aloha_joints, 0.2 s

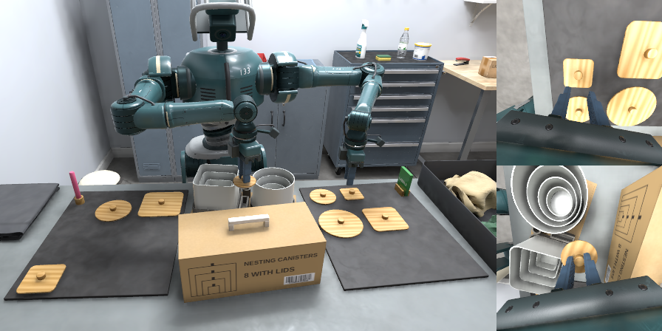R joints 91 15 -87 101 -89 93 -19, 396 9 168, 0 0 -100, 97 25 0, 18. L joints 104 87 -118 122 -96 77 -69, 336 378 82, 1 -1 -100, 97 -26 1, 31. Torso joints 430. Base. Camera 1248 -148 696, -85 17 -49, 19 98 0
[1.813, 1.511, -2.052, 2.135, -1.684, 1.351, -1.204, 0.29, 1.583, 0.254, -1.519, 1.754, -1.549, 1.627, -0.325, 0.17, 0.430, 0.000, 0.000, 0.000]

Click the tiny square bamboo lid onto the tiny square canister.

[1.796, 1.541, -2.052, 2.097, -1.695, 1.338, -1.268, 0.29, 1.575, 0.108, -1.528, 1.711, -1.560, 1.614, -0.223, 0.09, 0.430, 0.000, 0.000, 0.000]
